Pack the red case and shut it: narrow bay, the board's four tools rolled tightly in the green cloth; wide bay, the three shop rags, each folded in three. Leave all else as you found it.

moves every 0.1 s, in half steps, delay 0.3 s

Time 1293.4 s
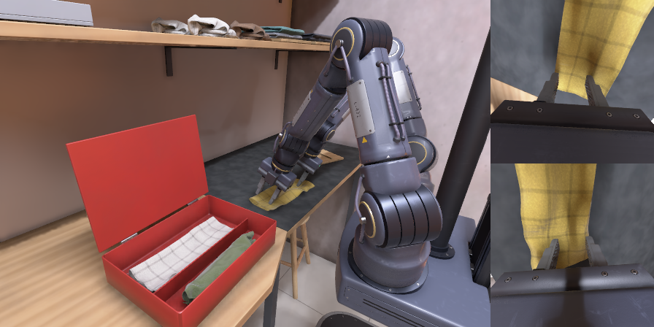C523 R549620487469593521423463552044e617507491 L521620453469593521577538448044e559502399

R490500507 L495498503
R490498507 L495498503
R490498507 L495498503
R490498507 L495498503
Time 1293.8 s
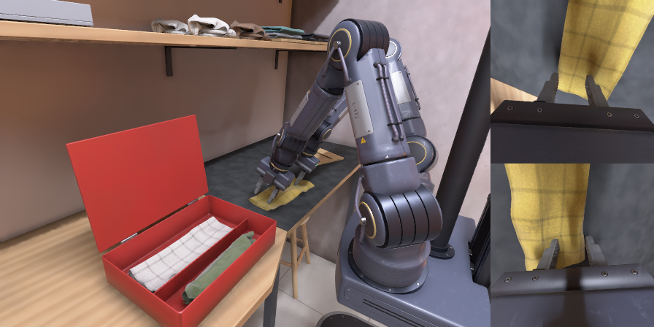C523 R547620488469593521423463552044e616508492 L519620454469593521577537448044e558502399

R492498506 L494498502
R495490503 L496492501
R502482499 L501482497499500498500
R511476498497500495500 L506474491496500493500
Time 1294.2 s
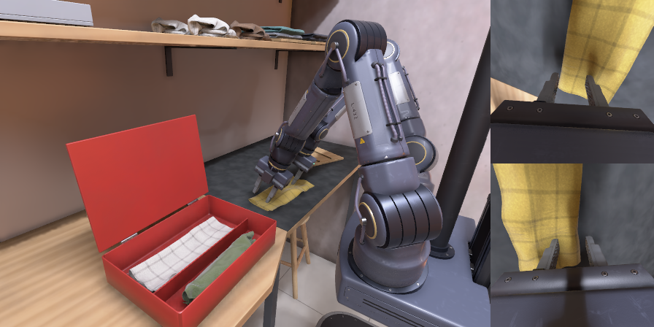C523 R545620490469593521423463553044e615509493 L518620455469593521577538448044e557503400

R519476497493500490500 L510474486493500490500
R521474495491500487500 L510474483492500488500
R523474494491500487500 L511474481491500487500
R523474494491500487500 L511474481490500485500
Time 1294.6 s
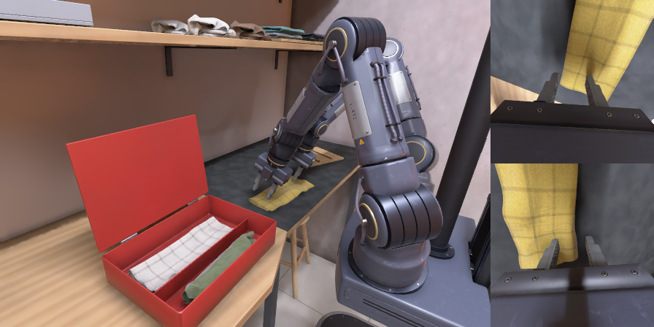C523 R546616490472594519422466553044e617508492 L518616454472594519578534447044e555502396

R523474494490500485500 L511474481490500485500
R522474493490500485500 L512474482491500487500
R522474493491500487500 L510474483491500487500
R514484495494500492500 L508484490
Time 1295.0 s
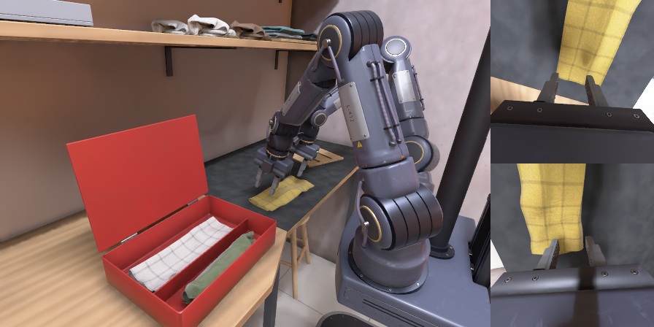C523 R550611490481597513420477555044e623506492 L521611451481597513580523445044e550500389

R506494498 L504494495
hold
hold
R505504497500502500514 L499504498499502498513
